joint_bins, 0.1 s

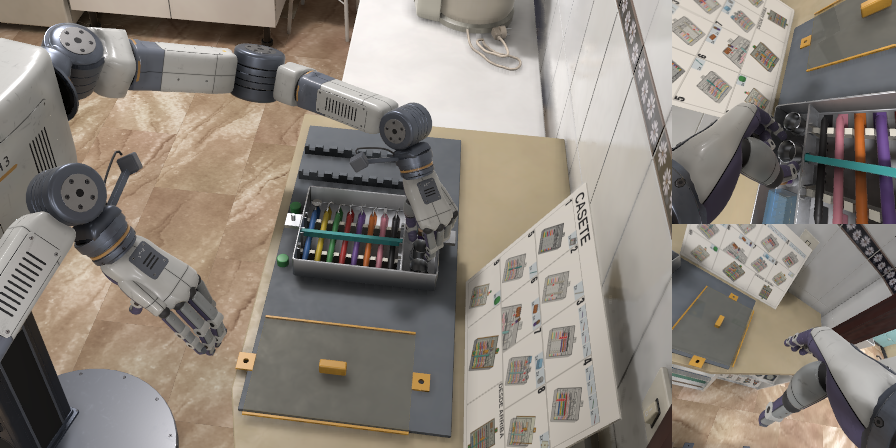R joints 95 48 -68 131 -108 101 -103, 450 -150 268, 0 0 -100, 100 0 0, 96, tips 15 -12 123, 21 106 124, 4 106 125, -13 107 122, -28 104 102. L joints 62 45 -56 69 82 -62 -30, 675 299 46, 0 4 -100, -73 69 3, 22, tips 15 -21 124, 15 -73 125, 7 -44 74, -10 -40 66, -21 -38 58. Torso joints 686. Base. Camera 840 -688 1078, -22 67 -71, 94 33 2

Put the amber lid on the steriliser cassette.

128 128 128 128 128 128 128 255 128 128 128 128 128 128 128 128 128 128 128 128 128 128 128 130 129 129 129 128 126 129 60 128 128 128 128 128 128 128 128 128 128 128 128 128 128 128 128 128 128 128
